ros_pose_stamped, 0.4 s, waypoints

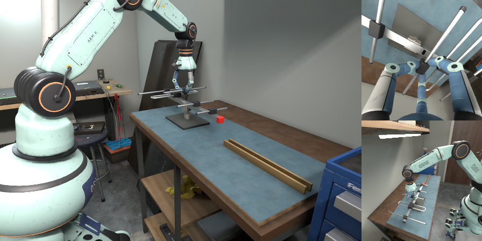R 431 366 160, 0 0 -100, -30 95 0, 23, tips 0 -13 145, 20 11 146, -20 11 146. Base. Camera 215 -677 396, 17 92 -35, 98 -18 0
pose: {position: {x: 0.4313, y: 0.3663, z: 0.1600}, orientation: {x: -0.152, y: 0.988, z: 0.001, w: 0.003}}
gripper: {position: 0.0230}
thumb: {thumb_x: 0.0000, thumb_y: -0.0130, thumb_z: 0.1449}
index: {index_x: 0.0200, index_y: 0.0112, index_z: 0.1455}
middle: {middle_x: -0.0195, middle_y: 0.0115, middle_z: 0.1455}
base: {forward: 0.0000, left: 0.0000, turn_left: 0.000}

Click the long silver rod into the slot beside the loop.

pose: {position: {x: 0.4273, y: 0.3639, z: 0.1555}, orientation: {x: -0.151, y: 0.989, z: 0.000, w: 0.003}}
gripper: {position: 0.0082}
thumb: {thumb_x: 0.0000, thumb_y: 0.0103, thumb_z: 0.1305}
index: {index_x: -0.0140, index_y: -0.0058, index_z: 0.1225}
middle: {middle_x: 0.0145, middle_y: -0.0065, middle_z: 0.1225}
